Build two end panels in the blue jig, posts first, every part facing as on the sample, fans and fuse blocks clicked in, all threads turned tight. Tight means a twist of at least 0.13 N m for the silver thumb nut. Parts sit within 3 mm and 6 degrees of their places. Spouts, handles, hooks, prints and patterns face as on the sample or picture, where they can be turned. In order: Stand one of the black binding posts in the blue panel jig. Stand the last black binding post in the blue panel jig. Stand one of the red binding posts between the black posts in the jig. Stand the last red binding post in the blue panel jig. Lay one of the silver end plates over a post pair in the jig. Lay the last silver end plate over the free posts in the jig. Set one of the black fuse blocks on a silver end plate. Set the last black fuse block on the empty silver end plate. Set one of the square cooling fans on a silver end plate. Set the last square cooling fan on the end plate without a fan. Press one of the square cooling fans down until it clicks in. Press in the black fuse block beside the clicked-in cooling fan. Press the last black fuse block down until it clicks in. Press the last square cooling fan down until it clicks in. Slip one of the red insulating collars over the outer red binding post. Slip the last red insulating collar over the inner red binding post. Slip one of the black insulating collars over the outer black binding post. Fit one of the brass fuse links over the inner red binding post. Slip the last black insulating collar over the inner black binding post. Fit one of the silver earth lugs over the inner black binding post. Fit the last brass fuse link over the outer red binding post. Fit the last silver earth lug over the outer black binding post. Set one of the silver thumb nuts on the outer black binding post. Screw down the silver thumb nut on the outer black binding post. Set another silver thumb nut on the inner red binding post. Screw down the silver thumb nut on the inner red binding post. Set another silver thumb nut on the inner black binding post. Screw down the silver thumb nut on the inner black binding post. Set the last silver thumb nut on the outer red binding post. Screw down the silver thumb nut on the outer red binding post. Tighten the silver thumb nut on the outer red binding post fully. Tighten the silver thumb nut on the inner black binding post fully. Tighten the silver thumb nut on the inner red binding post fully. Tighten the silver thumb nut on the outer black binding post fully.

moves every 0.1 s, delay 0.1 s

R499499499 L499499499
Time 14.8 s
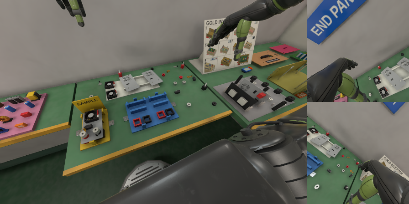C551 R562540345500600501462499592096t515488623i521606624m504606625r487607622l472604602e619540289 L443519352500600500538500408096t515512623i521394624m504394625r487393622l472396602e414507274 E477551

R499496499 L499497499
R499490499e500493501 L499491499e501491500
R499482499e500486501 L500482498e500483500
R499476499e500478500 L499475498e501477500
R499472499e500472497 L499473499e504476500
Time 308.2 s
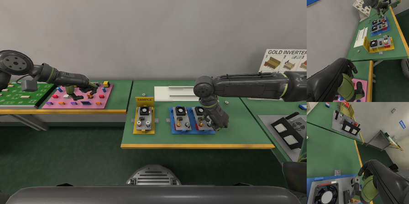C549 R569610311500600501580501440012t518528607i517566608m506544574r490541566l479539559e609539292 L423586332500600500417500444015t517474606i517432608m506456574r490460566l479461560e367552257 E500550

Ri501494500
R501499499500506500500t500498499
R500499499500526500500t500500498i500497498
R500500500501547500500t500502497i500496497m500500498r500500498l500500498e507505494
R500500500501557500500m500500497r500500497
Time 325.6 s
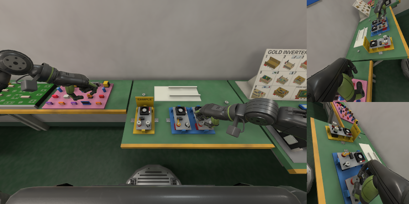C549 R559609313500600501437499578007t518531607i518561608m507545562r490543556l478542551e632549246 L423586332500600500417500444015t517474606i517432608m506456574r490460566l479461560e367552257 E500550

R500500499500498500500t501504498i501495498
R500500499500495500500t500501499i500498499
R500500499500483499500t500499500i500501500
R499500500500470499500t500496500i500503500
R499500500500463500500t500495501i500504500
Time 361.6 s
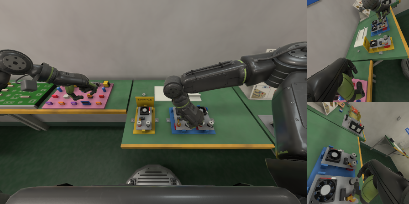C549 R541607311499600501589501455007t518531607i518560609m507545563r490543556l478542551e585533307 L423586332500600500417500444015t517474606i517432608m506456574r490460566l479461560e367551257 E500550

R501505499
hold
R500500499
hold
hold
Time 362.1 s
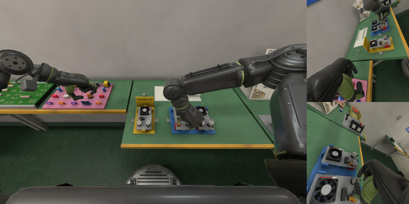C549 R541609311499600501589501455007t518531607i518560609m507545563r490543556l478542551e584534308 L423586332500600500417500444015t517474606i517432608m506456574r490460566l479461560e367551257 E500550

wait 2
R500500500500525500500
R499500500500550500500e513507496
R500500501500559501500
R500500501500560501500e527506487
R500500501500560501500
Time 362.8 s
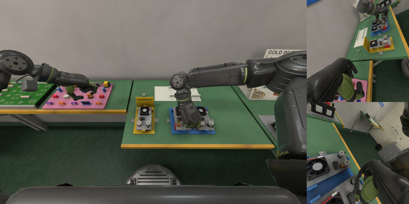C549 R541609311500600501540501408007t518531607i518560609m507545563r490543556l478542551e589537306 L423586332500600500417500444015t517474606i517432608m506456574r490460566l479461560e367551257 E500550

R501500501500560500500e535504478
R501500501500560500500t498506496
R501500501500561501500e539501467
R502500500501560501500
R502500500501560501500e537500458
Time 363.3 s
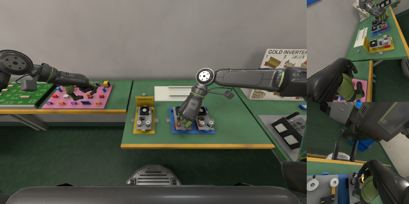C549 R540609312500600501435501424007t517531607i518561609m507545563r490543556l478542551e608538293 L423586332500600500417500444015t517474606i517432608m506456574r490460566l479461560e367551257 E500550

R502500500501557501500
R503500500500555500500
R502500499500547500500e518494468
R502500499501537501500
R502500499501532500500
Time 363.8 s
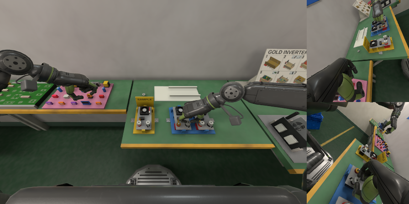C549 R541609313500600501401500511007t517531607i518561609m507545563r490543556l478542551e623537273 L423586332500600500417500444015t517474606i517432608m506456574r490460566l479461560e367551257 E500550

R501500498500531500500e506501487
R501500498500531500500e509512487
R501500498500532500500e507520491
R501500499500532500500e503522497
R501500499500528500500
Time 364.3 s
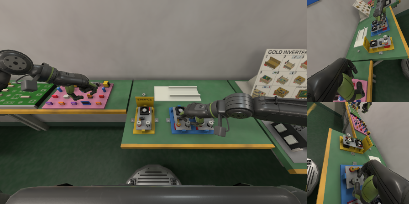C549 R541609313500600501427499568007t516531607i518561609m507545563r490543556l478542551e627543265 L423586332500600500417500444015t517474606i517432608m506456574r490460566l479461560e367551257 E500550

R501500499500516500500e500510502
R500500500500505500500
Rt500505497
Rt500504497i501492496
Rt500505497i502492496
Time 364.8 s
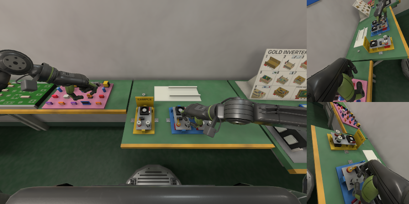C549 R542609313500600501437499578007t516531607i518561609m507545563r490543556l478542551e627545266 L423586332500600500417500444015t517474606i517432608m506456574r490460566l479461560e367551257 E500550

R501500499t500503498i501495498
R501500499500498500500t500501500i500499500
R501500499500492500500t500498500i500502500
R500500499500480500500t499496500i499504500e501493497
R500500499500471499500t499495500i499505500
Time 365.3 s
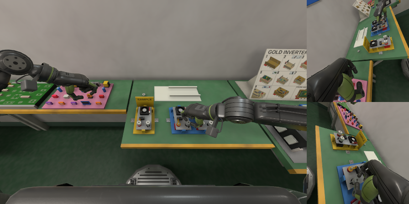C549 R542609312500600501427499568009t516530607i518563609m507545563r490543556l478542551e627544265 L423586332500600500417500444015t517474606i517432608m506456574r490460566l479461560e367551257 E500550

R500499500500467500500t500498500
R500499501500465500500i500503500m500499505r500500503l500499504e496502509
R499498501501464500500i500501499m500499506r500499504l500499503e496510512
R498499499500463500500m499500507r500498507l501498506e495517516
R499500498500459500500t501500499m499500506r500499504l500500503
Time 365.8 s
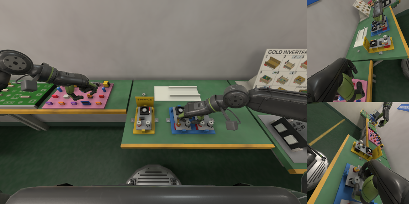C549 R541609313500600502402500517013t516528607i517567608m507544568r490542559l478541554e626545268 L423586332500600500417500444015t517474606i517432608m506456574r490460566l479461560e367551257 E500550

R499500498500451500500m500500505r500501504l500501503
R499499499500445500500r500500502l500500502
R498499499500441500500m500500502r500500502l501500502
R499499498500441500500
R500499497500440500500r500499501l501500501e463499538
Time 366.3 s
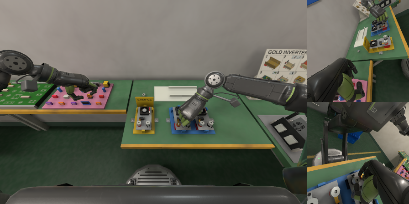C549 R540609312499600501438501422013t517528606i517567608m506544574r490541564l478540558e612550290 L423586332500600500417500444015t517474606i517432608m506456574r490460566l479461560e367551257 E500550

R501500498500440499500r500499501l500499501e460490536
R501500498501441499500
R501499498501441499500r500500501l500499501e464494525
R502499498501440499500e466484520
R502499498501440499500l501500500e466471516
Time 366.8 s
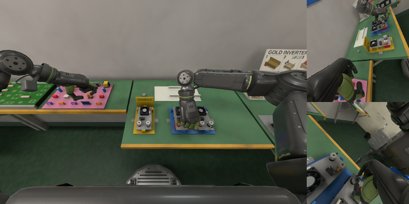C549 R540610311499600501532501405013t517528606i517567608m506544574r490540566l478539560e596548303 L423586332500600500417500444015t517474606i517432608m506456574r490460566l479461560e367552256 E500550

R503500498500441499500e473470510
R503499499500452499500e480479506
R502499499500476500500
R501499499500493500500
hold
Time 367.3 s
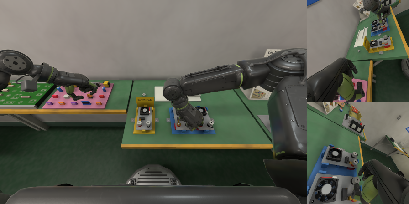C549 R541609311499600502589501455013t517528606i517567608m506544574r490541566l479539560e585536308 L423586332500600500417500444015t517474606i517432608m506456574r490460566l479461560e367551257 E500550

hold
R500500499500502500500t500505500i500495500
hold
R501499499500502501500i501495500
R501499499500506501500i501495499
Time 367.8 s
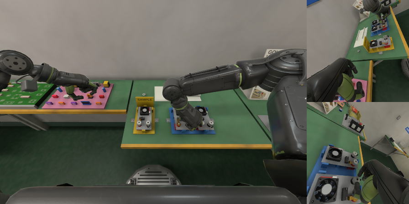C549 R541610311500600501588501453007t517531606i518563608m506544574r490541566l479539560e585537308 L423586332500600500417500444015t517474606i517432608m506456574r490460566l479461560e367551257 E500550

R501499500500526500500t500498500i500499499e505502498
R500500500500547500500t500500498i500497498m500500499r500500499l500500499
R500500500500558500500t501503498i501496498m500500497r500500497l500500497e521507491
R500499500500559501500i501495498l501500497
R500499501500559501500t501505498i501493497m500500497r500500497e531503482
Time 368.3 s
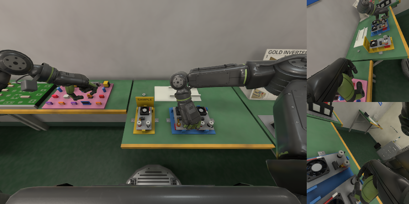C549 R541610311500600501538501407007t517531606i518561608m506544572r490540564l479539558e590539306 L423586332500600500417500444015t517474606i517432608m506456574r490460566l479461560e367551257 E500550

R501499500500559501500t500506498i501492497m500500497r500500497l501501498
R501499500500559500500m500500497l500500498e538504472
R501499500500559500500m500500497r500500497l500500498
R502500500500559500500t500506497m500500497r500500497l500500498e537500463
R502500500501559501500
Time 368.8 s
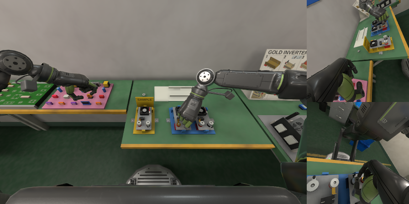C549 R540609312500600501434501425006t518531607i518561608m506544567r490540560l479540555e609541293 L423586332500600500417500444015t517474606i517432608m506456574r490460566l479461560e367551256 E500550

R502500500501557501500m500500497r500501497l500501498e531497458
R502500499500554500500
R502500499500547500500
R502500499501539500500m500501498r500501499l500501499
R501500498501534500500
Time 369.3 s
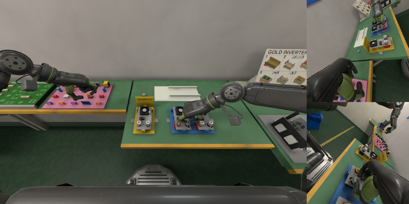C549 R541609313500600501401500512006t518531607i518561608m506544564r490541557l478541552e623539273 L423586332500600500417500444015t517474606i517432608m506456574r490460566l479461560e367551257 E500550

R501500498500533500500e509506484
R501500498500533500500r500501499l500501499e508517487
R501500498500534500500e507520491
R501500498500534500500e503519498
R500499499500524501500
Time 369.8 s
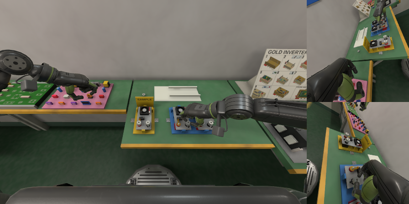C549 R542609313500600501426499568007t518531607i518561608m506545563r490542556l478542551e627544265 L423586332500600500417500444015t517474606i517432608m506456574r490460566l479461560e367552257 E500550

R500499500
hold
hold
R500500499501499499500t499505497i501493496
R500500499500495499500t500502499i501497499
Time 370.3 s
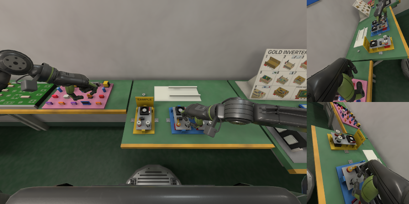C549 R542609313499600501437499578006t518531607i518561608m506545563r490542556l478542551e627547265 L423586332500600500417500444015t517474606i517432608m506456574r490460566l479461560e367551257 E500550

R500500499500483499500t500499500i500501500
R500500499500471500500t500497501i500503500
R500500499500465500500t499495500i499505500
R500499500500463500500t500497500
R499499501500463500500i500503500m500499502r500499502l500499501
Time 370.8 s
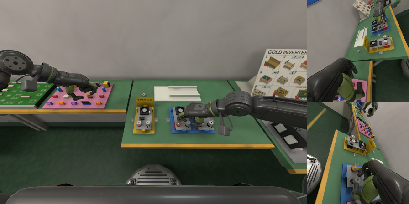C549 R542610313501600501410500544012t518528607i518565608m506545563r490542556l478542551e627546265 L423586332500600500417500444015t517474606i517432608m506456574r490460566l479461560e367551257 E500550

R499499500500463501500m500499506r500499504l500499503e492507518
R499499499500458500500m500500507l501498505e489515524
R499500498500448500500m500500506r500499506l501497504
R499499498500442500500i500500499m500500506l501499504
R498499499500440500500r500499505l501499504
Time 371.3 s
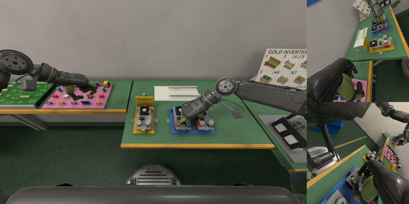C549 R541609313500600501407501464013t518527607i518567608m506544570r490541562l478539556e621550277 L423585332500600500417500444015t517474606i517432608m506456574r490460566l479461560e367551257 E500550

R499499498500440500500t499500500r500500502l500500503e465499543
R500499498500440500500m500500501r500500502
R501499498501440500500m500500501l500500501e460494535
R501500497501441499500e462493530
R501499497501441499500e463488525
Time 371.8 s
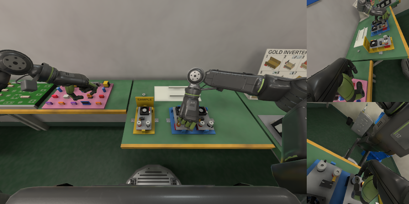C550 R540610311499600501491501400013t517527607i518567607m506544574r490540566l479539559e604550298 L423586332500600500417500444015t517474606i517432608m506456574r490460566l479461560e367552257 E500550

R502500498501441499500e466480520
R503500498500441499500e468469515
R502498499500441500500e473468510
R502500499500454499500e480479506
R502499499500478499500
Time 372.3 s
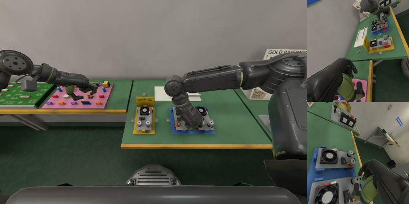C549 R541610311499600501584501445013t517527607i518567607m506544574r490540566l479539559e587538307 L423586332500600500417500444015t517474606i517432608m506456574r490460566l479461560e367551257 E500550

hold
R501500499500500501500
hold
hold
R501499499500501500500t500505499i500495500
R501499499500502500500
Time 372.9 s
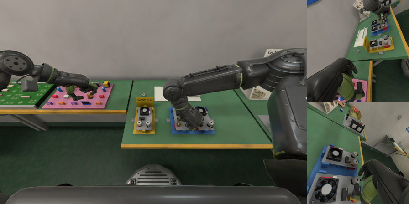C549 R541610311499600501589501455013t517527607i518567607m506544574r490540566l479539559e585536308 L423586332500600500417500444015t517474606i517432608m506456574r490460566l479461560e367551257 E500550

hold
R500500500500506500500t500501500i500495500
R500500500500526500500t500497500e505502498
R500499499500547500500t500498500i500499500
R500500500500557501500t501502498i500498498m500500498r500500499l500500499e521508491
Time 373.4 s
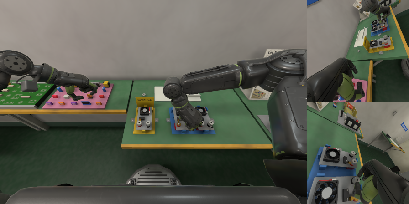C549 R541610311500600501580501440007t517530606i518561608m506544574r490540566l479539559e586537308 L423586332500600500417500444015t517474606i517432608m506456574r490460566l479461560e367551257 E500550

R500500501500559501500t501504499i501498498m500500497r500500497l501500497
R500499501500559500500t501505499i501496499m500500497e532504482
R501499500500559500500i501494498m500500497r500500497
R501499500500559500500t500505498i501493497m500500497r500500497l500500498e539502471
R501500500500559501500i501493497m500500497l500500498
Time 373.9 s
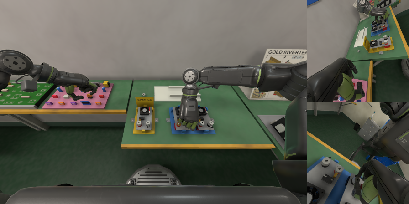C550 R540609312500600501484501401007t518531607i518561608m506544571r491540563l479539557e600540299 L423586332500600500417500444015t517474606i517432608m506456574r490460566l479461560e367551256 E500550

R501500500501559501500t500506497i501492496m500500497r500500497l500501498e538500462
R502500500500558500500m500500497r499500497l501501498
R502500500500556500500m500500497l501501498
R502500500500554500500m500500497r500501498l500501498e524497462
R502500499501547501500
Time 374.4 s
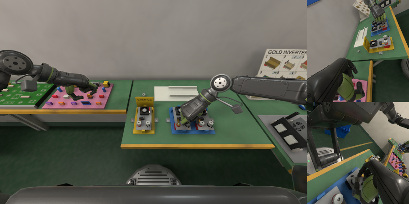C549 R541610313500600501405501469007t518531607i518561608m506544566r490540559l479540553e619540280 L423586332500600500417500444015t517474606i517432608m506456574r490460566l479461560e367551257 E500550

R501500499501539501500m500501498r500501498l500501498
R501500499500534500500
R501500499500533500500e507504486
R501500498500533500500r499502499l500501500e508514487
R501500499500533500500e506520492
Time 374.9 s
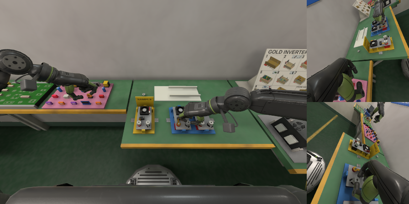C549 R541609313500600501409500541007t518531607i518561608m506545563r490541556l479541551e626539267 L423585332500600500417500444015t517474606i517432608m506456574r490460566l479461560e367551257 E500550

R501500499500533500500e503519498
R501499500500525501500
R500499500500512500500
hold
hold
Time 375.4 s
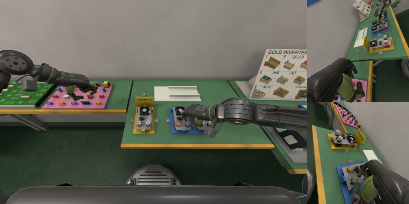C549 R542610313500600501437499578007t517531607i518561608m506545563r490543556l478542551e627546266 L423586332500600500417500444015t517474606i517432608m506456574r490460566l479461560e367551257 E500550

hold
R501500500500499500500t500503499i501496499
R501500500500495500500t500499500i500501500
R501500499500483500500t500497500i500503500
R500500499500472500500t499496500i499505500
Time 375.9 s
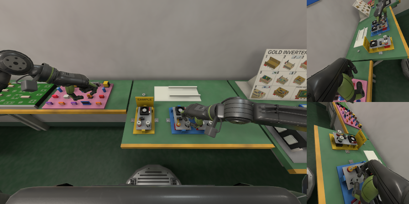C549 R542610313500600501432499573008t518531607i518562608m506545563r490543556l478542551e627546265 L423586332500600500417500444015t517474606i517432608m506456574r490460566l479461560e367551257 E500550

R500499500500467500500t500497500
R500499500500465500500t500499500m500499504r500499502l500500502
R499499500501463500500m500500506r500498506l501498505
R498499500501462500500i500500499m500500506r500499504l500498503e494513517
R499499499500459500500m500500506r501497504l501498505
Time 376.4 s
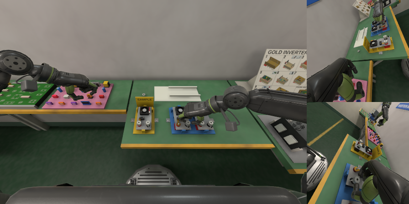C549 R541610313500600502402500519013t517528607i517566608m506544568r490541560l478541554e626545268 L423586332500600500417500444015t517474606i517432608m506456574r490460566l479461560e367551257 E500550

R500500498499452500500m500499505r501498504
R499500499500445500500m500499504l501499504
R498499499500442500500r500500502l500500502
R499499498500441500500r499501501e466502543
R500499497500440500500r499501501l500500501
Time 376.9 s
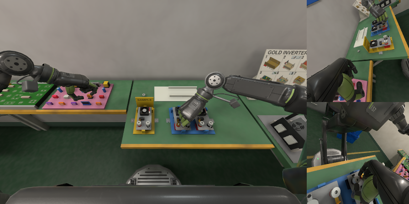C549 R541610312500600501427501431012t517528607i517566608m506543574r491539564l479539559e616551285 L423586332500600500417500444015t517474606i517432608m506456574r490460566l479461560e367551257 E500550

R500499497501440500500r500501501e460494536
R501500498501440499500r500500501e460490532
R502500498501440499500r500500501
R502500498500440499500e465485521
R502499498500440499500e469473516
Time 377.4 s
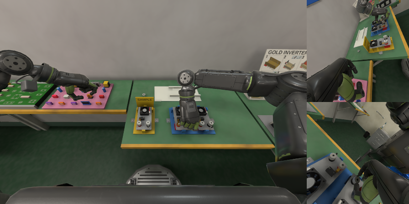C549 R540610311499600501530501405012t517528607i517566608m506543574r490540566l479539560e597548303 L423586332500600500417500444015t517474606i517432608m506456574r490460566l479461560e367551256 E500550

R502499498501441499500e472468511
R502499498500450500500e480476506
R502499499500473500500
hold
R501500500500500500500
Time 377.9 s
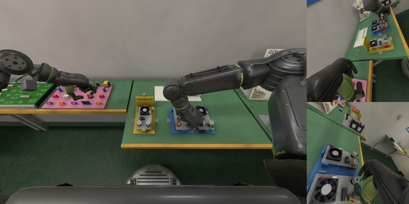C549 R541609311499600502589501455012t517528607i517566608m506543574r490540566l479539560e585536308 L423586332500600500417500444015t517474606i517432608m506456574r490460566l479461560e367551257 E500550

hold
Rt500505500i500495500
R500499498500501500500
R501499499500502500500
Rt500502500i500495500
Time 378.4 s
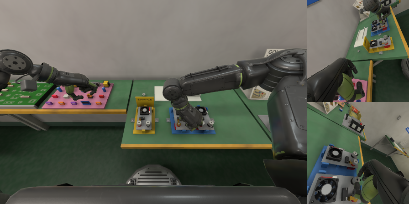C549 R541610311500600501589501454006t517531607i518562608m506543574r490540566l479539560e585537308 L423586332500600500417500444015t517474606i517432608m506456574r490460566l479461560e367551257 E500550

R501500499500511500500t500497500i500499500
R500500499500533501500t500499499i500498499r500500499l500500499
R500500500500551501500t501503497i501496497m500500497r500500497l500500497e518507493
R500500501500558500500t501503498i501497498l501500497
R500499500500559500500t501504498i501495498m500500497r500500497e526503486
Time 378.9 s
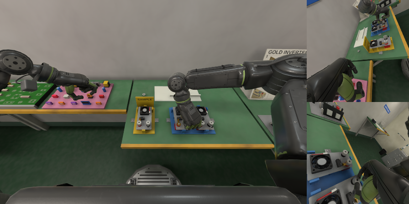C549 R541610311500600501552501414006t517531606i518561608m506543572r490540564l478539558e589539307 L423586332500600500417500444015t517474606i517432608m506456574r490460566l479461560e367551257 E500550

R500499500500559501500i501494498m500500497r500500497l501501498
R501499500500559501500t500505498i501493497m500500497l500500498e537504475
R501499501500559500500i501492497m500500497r500500497l500500498
R501499501500559500500t499506497m500500497r500500497l500500498e539501465
R502499500501559500500
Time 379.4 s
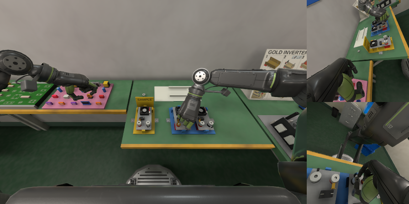C549 R540610312500600501447501415006t518531607i518561608m506543568r490540560l479540555e606541295 L423586332500600500417500444015t517474606i517432608m506456574r490460566l479461560e367551256 E500550

R502500500501559500500m500500497r500501498l501501498e536500457
R502500500501557501500
R502500499500552501500t500506497m500501498r500501498l500501498e523496462
R502500499500544501500
R502500499500537500500
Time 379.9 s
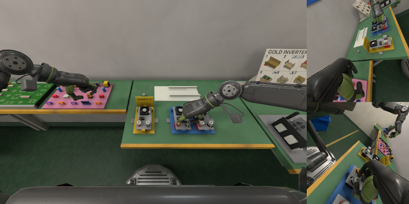C549 R541609313500600501400500502006t518531607i518561608m506544564r490541557l479541552e622540274 L423585332500600500417500444015t517474606i517432608m506456574r490460566l479461560e367551257 E500550

R501500498500534500500m500501499r499502499l500501499
R501500498500534500500e507509486
R501500498500534500500e508519488
R501500499500534500500e505520494
R501500499500531500500e501519500
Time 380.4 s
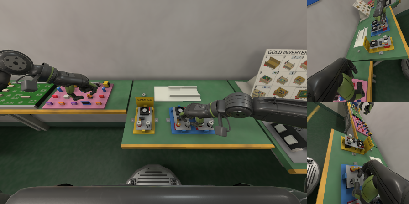C549 R542610313500600501421499561007t517531607i518561608m506545563r490542556l478542551e627544265 L423586332500600500417500444015t517474606i517432608m506456574r490460566l479461560e367552257 E500550

R500499500500520500500
hold
hold
hold
R501500499500498500500t500504498i501494497
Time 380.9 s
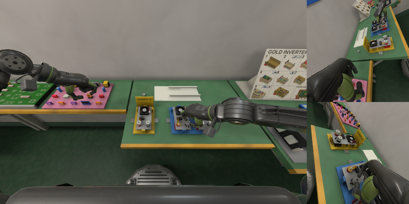C549 R542609313499600501437499578007t517531607i518561609m506545563r490542556l478542551e627548265 L423585332500600500417500444015t517474606i517432608m506456574r490460566l479461560e367551257 E500550

R501500499500495500500t500501499i500498499
R501500499500483499500t500499500i500501500
R500500499500471499500t500496500i500504500e500493499
R500500500500465500500t499494501i499505500
R500499500500464501500t500497500
